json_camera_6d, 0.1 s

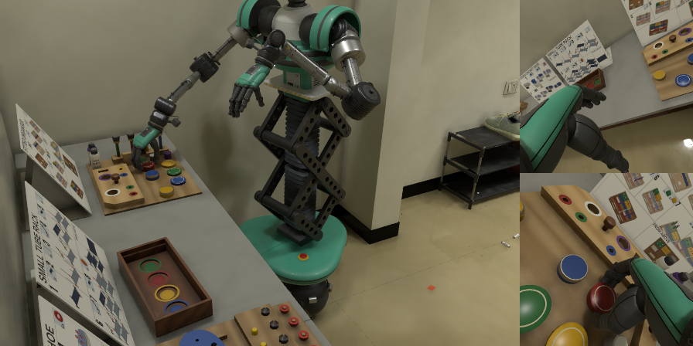R -414 -33 1829, 0 88 47, -77 30 -56, 48, tips 15 16 124, 24 78 125, 6 78 125, -10 40 64, -21 39 58. L -39 -202 1535, 1 89 46, 76 -31 58, 96, tips 15 12 123, 21 -106 124, 4 -106 125, -13 -107 122, -28 -104 102. Base. Camera 844, -1 -89 -46
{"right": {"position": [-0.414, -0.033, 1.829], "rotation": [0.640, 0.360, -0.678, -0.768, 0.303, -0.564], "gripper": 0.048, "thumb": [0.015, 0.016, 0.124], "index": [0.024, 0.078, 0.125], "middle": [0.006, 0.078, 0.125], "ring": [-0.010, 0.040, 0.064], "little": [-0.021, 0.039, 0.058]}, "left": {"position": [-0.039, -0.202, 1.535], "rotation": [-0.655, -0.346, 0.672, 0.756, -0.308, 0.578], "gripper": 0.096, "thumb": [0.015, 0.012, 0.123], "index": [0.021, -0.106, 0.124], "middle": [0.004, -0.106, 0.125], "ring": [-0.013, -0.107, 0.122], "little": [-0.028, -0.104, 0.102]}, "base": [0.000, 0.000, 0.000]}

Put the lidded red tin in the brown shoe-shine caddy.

{"right": {"position": [-0.414, -0.046, 1.822], "rotation": [0.640, 0.360, -0.678, -0.768, 0.303, -0.564], "gripper": 0.032, "thumb": [0.016, 0.033, 0.121], "index": [0.023, 0.068, 0.125], "middle": [0.006, 0.068, 0.123], "ring": [-0.010, 0.040, 0.061], "little": [-0.020, 0.040, 0.055]}, "left": {"position": [-0.039, -0.202, 1.535], "rotation": [-0.654, -0.346, 0.672, 0.756, -0.307, 0.578], "gripper": 0.096, "thumb": [0.015, 0.012, 0.123], "index": [0.021, -0.106, 0.124], "middle": [0.004, -0.106, 0.125], "ring": [-0.013, -0.107, 0.122], "little": [-0.028, -0.104, 0.102]}, "base": [0.000, 0.000, 0.000]}
